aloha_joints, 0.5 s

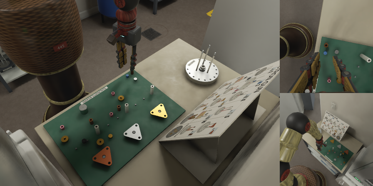R joints -20 19 46 98 0 18 -84, 461 156 92, -1 -1 -100, 97 24 -1, 35. Torso joints 411. Base. Camera 935 -236 666, -45 44 -78, 68 73 2
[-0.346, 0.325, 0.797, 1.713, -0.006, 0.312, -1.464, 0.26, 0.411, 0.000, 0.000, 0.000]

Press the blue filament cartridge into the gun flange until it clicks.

[-0.347, 0.354, 0.813, 1.696, 0.000, 0.277, -1.492, 0.19, 0.411, 0.000, 0.000, 0.000]
